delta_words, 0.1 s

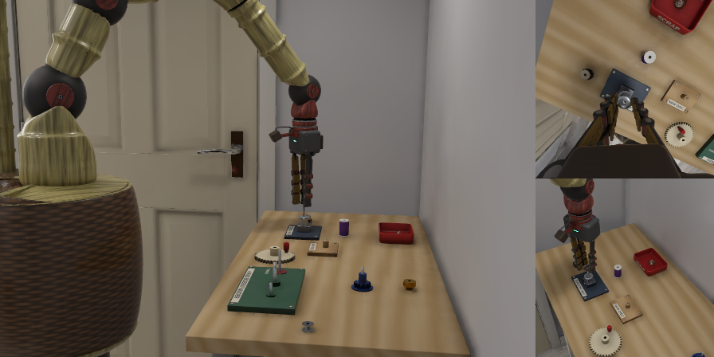R 97 356 1656, 1 100 0, 37 0 -93, 27. Base. Camera 453, 0 18 98, 100 0 0

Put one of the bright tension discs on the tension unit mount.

R down 2 near 1 close 9 B500500500
